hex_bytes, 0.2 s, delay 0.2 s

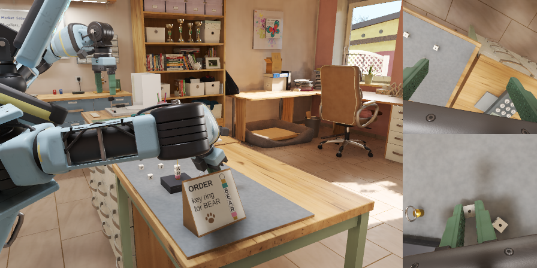R 49 373 902, 36 87 35, 70 0 -72, 15. L -359 118 1146, 0 100 0, -64 0 77, 110. Base. Camera 425, 0 25 97, 100 1 0

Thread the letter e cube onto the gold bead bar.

8096D461D7897FF8A7E93800800800800800800000800800800
